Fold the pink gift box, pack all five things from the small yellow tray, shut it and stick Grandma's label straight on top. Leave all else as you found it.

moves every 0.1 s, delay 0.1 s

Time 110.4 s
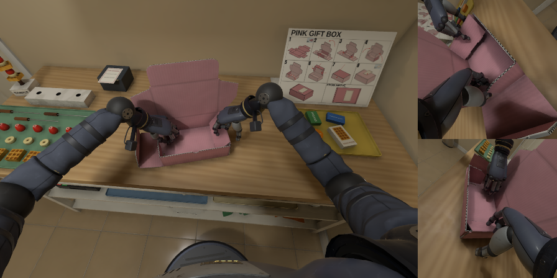C554 R520636355500600498403500525042t516504625i516578625m506544570r490541564l479540557e590613294 L460645355481597517404485477007t522443617i523430624m504414625r488413621l473415610e399597281 E492554

R499506507498483500500t500504500i500494500m500500501r500500499l500500499
R498506507499484500500t500504500i500495500
R498506506499485500500t500504499i500495499m500500501
R497506506499486500500t500504499i500495499
R497505505499486499500t500505499i500494499
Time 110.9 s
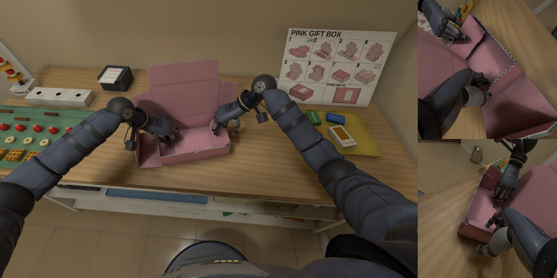C554 R518637357500600497400499495033t516510625i516572625m506543569r490541563l479540556e586609301 L460645355481597517404485477007t522443617i523430624m504414625r488413621l473415610e399597281 E492554

R497505504499487499500t500505500i500493500
R497504504499490500500t500505500i501493500
R498503503t500505500i501493500
R499503502500499500500t500506499i500493499
R500503501t500506499i500493499
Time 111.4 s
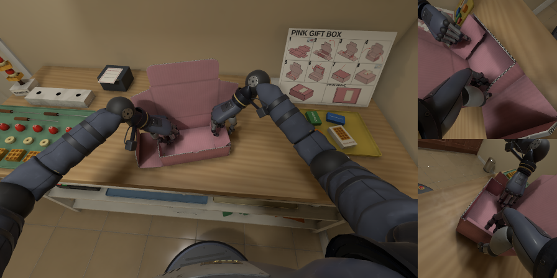C554 R516637358500600497402499478022t516517624i516564625m506543570r490541563l479540556e582606305 L460645355481597517404485477007t522443617i523430624m504414625r488413621l473415610e399597281 E492554

Rt500505499i500493499
hold
hold
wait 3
R501503502
R499503502
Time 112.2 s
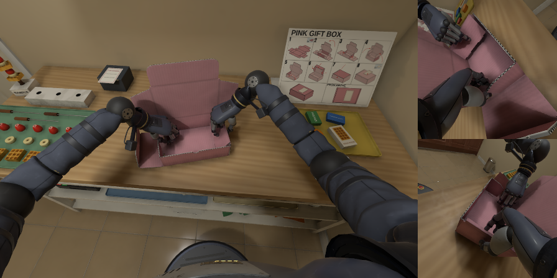C554 R516637358500600497402499478015t516522623i516562625m506543570r490541563l479540556e581607305 L460645355481597517404485477007t522443617i523430624m504414625r488413621l473415610e399597281 E492554

R498503501
hold
R501503502t500507499i501493499
Rt500509499m500500499r500500499
Rt500510499i501491498l500500499
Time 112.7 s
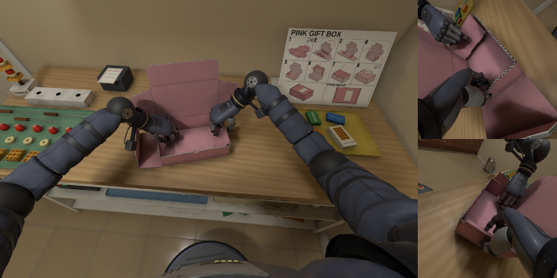C554 R515637358500600497402499478015t516521624i516560625m506543570r490541563l479540556e581607305 L460645355481597517404485477007t522443617i523430624m504414625r488413621l473415610e399597281 E492554

Rt500512498i501489497r500501499
R501503502t501513497i502488496m500500499r500501499
Rt500515497i502486496r500501499l501500499
Rt501516497i503485495m500501499r500500499
hold
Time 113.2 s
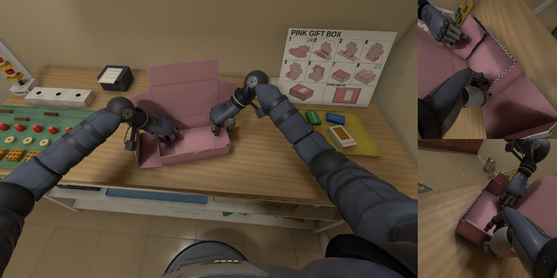C554 R515637358500600497402499478013t516523624i516558625m507543568r490541561l479540555e581607305 L460645355481597517404485477007t522443617i523430624m504414625r488413621l473415610e399597281 E492554

R502503502t501517496i503484494m500500499r500500498l500501499
R505504502t501518495i502483493m500500499
R508505503t501519495i502481492m500500498
R509506503i503479491r500501499l500500499
R509506504t501517495i504477490
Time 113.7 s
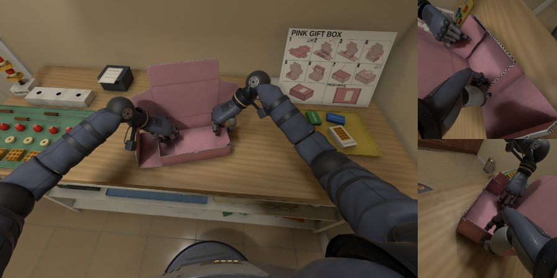C554 R517638358500600497402499478010t516527623i516560626m507544567r490541559l478541554e582607305 L460645355481597517404485477007t522443617i523430624m504414625r488413621l473415610e399597281 E492554

R509507503i504475489m500500499r500501499
R508507502t500516496i501473488l500500499
R508507502
R506507503499500501500t502518495i505473488m500500499r500500499
R507508503498501505500t503519494i506472487l501501499
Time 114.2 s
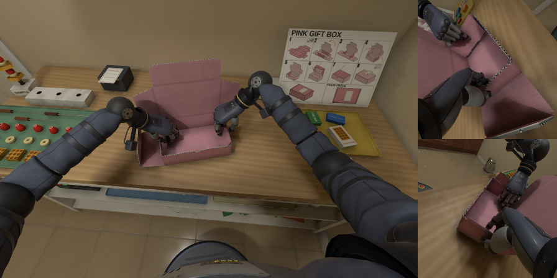C554 R519638359499600497403499478008t516529623i516559626m507545565r490542558l478541553e583606305 L460645355481597517404485477006t521443617i523430624m504414625r488413621l473415610e399598281 E492554

R508508503497501510500t503520493i506471485m500500498r499500498
R509509503496501512500
R509510503496501513500i506470485r500501499l500500499
R509512503496501512500
R508515503496501511500t502520493i506471486
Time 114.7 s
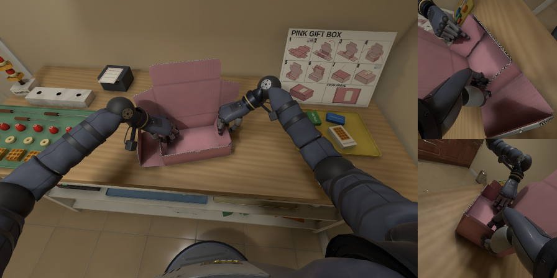C554 R519638359480598494405479478007t516531622i516559626m507547562r490543556l478542551e584609302 L460645355481597517404485477007t521443617i523430624m504414625r488413621l473415610e399598281 E492554

R505518502496501510500
R505521502496501508500
R505523502496501504500
R505524501
hold
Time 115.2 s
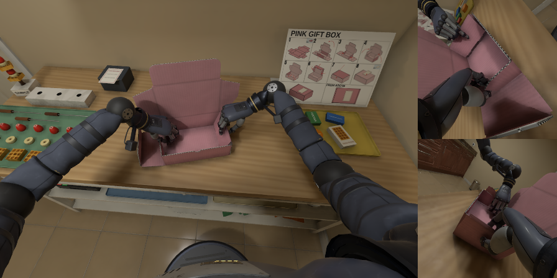C553 R519638360467594492408467479008t516530622i516558625m506547563r490543556l478541551e584611301 L459645356481597518404485477007t521443617i523430624m504414625r488413621l473415610e399598282 E492554

hold
Rt498489501i503490497m500500501l501500500
Rt497482501
Rt498482501
Rt499489500
R507524502t500501500
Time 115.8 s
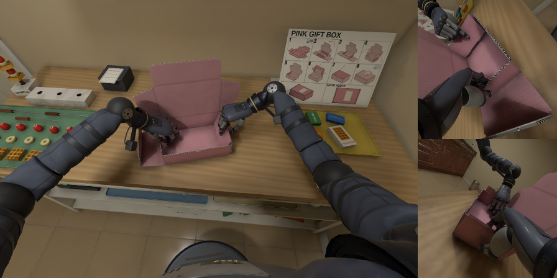C553 R519638360467594493408466479023t514513623i518557625m507547562r490543556l479542551e584611301 L460645356481597518404485477007t521443617i523430624m504414625r488413621l473415610e400598282 E492554

Rt501507500
Rt501508500i502490496
hold
Rt500503500
hold
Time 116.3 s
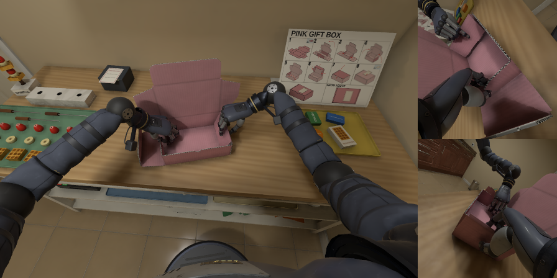C553 R519638360466594493409465479016t515520623i520556625m507547561r490543556l479542551e584611301 L460645356481597518404485477007t521443617i523430624m504414625r488413621l473415610e400598282 E492554

hold
R507526501i500490496
R507527501
R508528501
R508529501i500490496
hold
Ri500490496
hold
Ri500490496
hold
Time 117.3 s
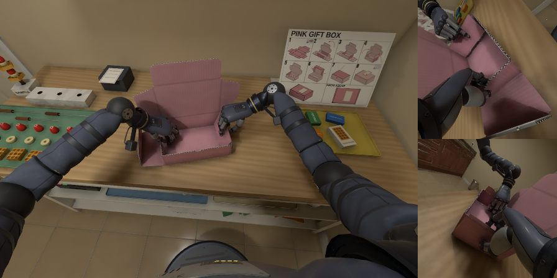C553 R519638360466594494409466479015t515521623i522555625m507547561r490543556l479542551e584611301 L460645356481597518404485477007t521443617i523430624m504414625r488413621l473415610e400598282 E492554

hold
hold
R508530501
R508531501
R508532501i499490496
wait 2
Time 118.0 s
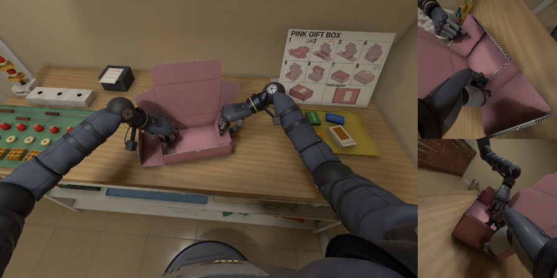C553 R518638360466594494409466479014t515521623i523554624m507547560r490543556l479542551e584611301 L460645356481597518404485477007t521443617i523430624m504414625r488413621l473415610e400598282 E492554

hold
R509529501t500505501i496501500m499497514r500497510l500497509
R508526501i493502500
R507523501495500496500t501511499i495494497m500498511r500499505l500499505
R504519501496500493500t502516496i500483493m500499506r500501498l500501498
R502516501497500488500t502516495i503480492m500499503r500500497l501501497
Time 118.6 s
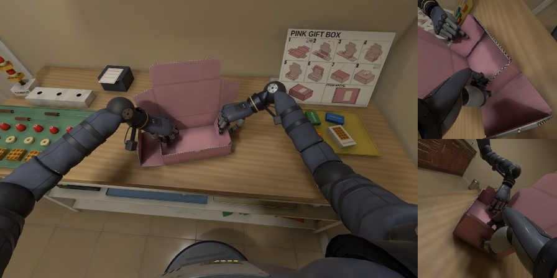C553 R519638360468594494408467479011t515526624i517558625m506546564r490540564l479539559e584611301 L459645356481597518404485477007t521443617i523430624m504414625r488413621l473415610e399598282 E492554

R503512501499500485500t501516495i503479492m500499501r500500497l501501497
R503509501500500485500r500500497l501501498
R502509501500500486500t501514496m500499501l500500498
R501508500500500487500r500500497l500500498
R502508500500500489500l500500498
